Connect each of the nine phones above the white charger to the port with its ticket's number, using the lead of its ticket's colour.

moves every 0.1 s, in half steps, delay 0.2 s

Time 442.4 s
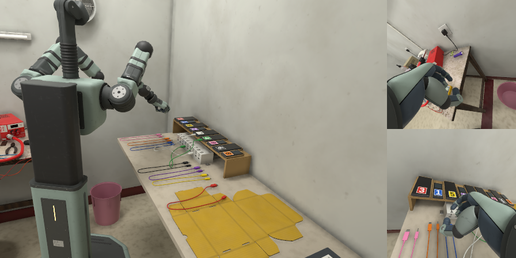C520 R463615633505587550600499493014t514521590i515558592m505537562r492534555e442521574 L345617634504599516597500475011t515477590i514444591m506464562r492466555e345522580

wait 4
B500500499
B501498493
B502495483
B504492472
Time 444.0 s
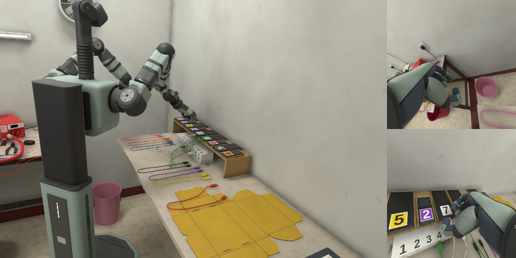C520 R510615603518587547593500464014t514521590i515558592m505537562r492534555e471521555 L397617639508599514585500447011t515477590i514444591m506464562r492466555e377522588

B508477424
B508478427
B508480431
B507482437
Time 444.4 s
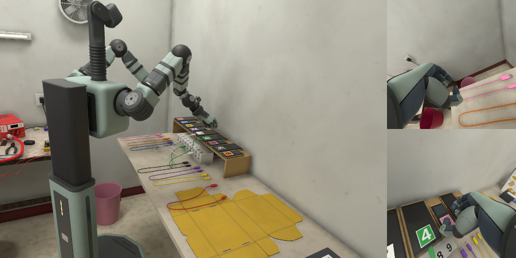C520 R539615571529587541582500443014t514521590i515558592m505537562r492534555e490521534 L438617633511599512570500429011t515477590i514444591m506464562r492466555e406522587

B506484445
B505486454
B504489464
B503493474
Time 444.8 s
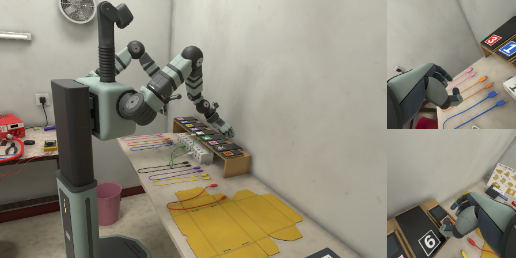C520 R555615545535587536572500430014t514521590i515558592m505537562r492534555e501521513 L465617622513599510557500418011t515477590i514444591m506464562r492466555e430522581

B502496485
hold
hold
hold
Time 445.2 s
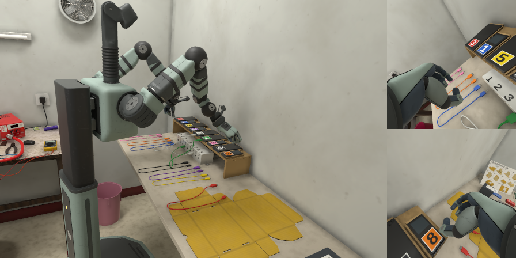C520 R561615530538587533565500424014t514521590i515558592m505537562r492534555e505521503 L478617615514599509550501414011t515477590i514444591m506464562r492466555e440522578

hold
hold
hold
hold
